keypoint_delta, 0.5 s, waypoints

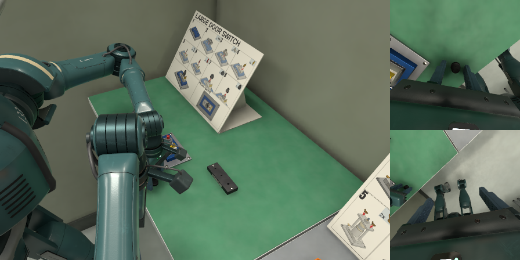R -98 493 316, 0 100 0, 6 0 -100, 110. L -110 707 598, 0 100 -1, -52 -1 -85, 42. Base. Camera 721, 1 65 76, 100 -1 0

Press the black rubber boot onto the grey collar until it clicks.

L500500500516500526484500473 B500500500
